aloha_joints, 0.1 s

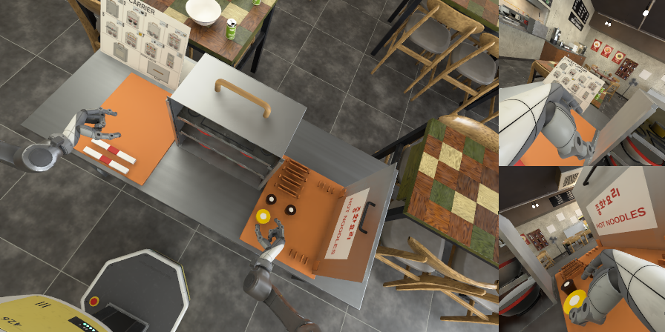R joints 56 71 -122 97 -52 -63 -133, 597 -367 79, 69 58 -43, 67 -73 10, 39, tips 12 12 134, 16 89 135, 7 47 80, -11 43 71. L joints 88 80 -131 130 -27 -60 -153, 605 259 277, 63 -63 -46, -71 -71 0, 40, tips 12 -12 134, 16 -90 136, 7 -47 80, -11 -43 71. Torso joints 808. Base. Camera 382 -204 1077, 37 1 -93, 44 -88 17
[1.534, 1.397, -2.293, 2.264, -0.467, -1.039, -2.675, 0.38, 0.012, -0.012, 0.134, 0.016, -0.090, 0.136, 0.007, -0.047, 0.080, -0.011, -0.043, 0.071, 0.984, 1.235, -2.134, 1.701, -0.915, -1.092, -2.325, 0.38, 0.012, 0.012, 0.134, 0.016, 0.089, 0.135, 0.007, 0.047, 0.080, -0.011, 0.043, 0.071, 0.808, 0.000, 0.000, 0.000]

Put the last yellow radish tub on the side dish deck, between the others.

[1.535, 1.397, -2.293, 2.264, -0.467, -1.039, -2.676, 0.38, 0.012, -0.013, 0.134, 0.016, -0.090, 0.136, 0.007, -0.047, 0.080, -0.011, -0.044, 0.070, 0.981, 1.229, -2.133, 1.695, -0.913, -1.093, -2.324, 0.39, 0.012, 0.011, 0.134, 0.016, 0.091, 0.135, 0.007, 0.047, 0.080, -0.011, 0.044, 0.071, 0.808, 0.000, 0.000, 0.000]
